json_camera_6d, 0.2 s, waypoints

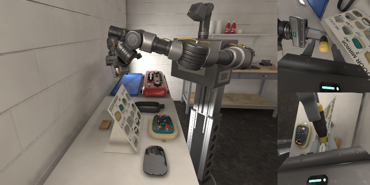R -129 -103 985, 17 97 -17, -95 11 -30, 26. L -108 -121 915, -26 27 93, 18 96 -23, 55. Base. Camera 625, 0 -94 -35
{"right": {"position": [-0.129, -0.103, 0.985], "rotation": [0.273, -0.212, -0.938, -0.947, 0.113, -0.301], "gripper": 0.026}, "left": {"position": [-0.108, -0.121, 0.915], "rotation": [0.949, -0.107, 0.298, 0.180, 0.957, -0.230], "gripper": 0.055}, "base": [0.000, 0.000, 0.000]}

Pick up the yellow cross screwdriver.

{"right": {"position": [-0.129, -0.103, 0.984], "rotation": [0.269, -0.211, -0.940, -0.948, 0.112, -0.297], "gripper": 0.000}, "left": {"position": [-0.116, -0.112, 0.948], "rotation": [0.949, -0.105, 0.298, 0.179, 0.956, -0.231], "gripper": 0.055}, "base": [0.000, 0.000, 0.000]}
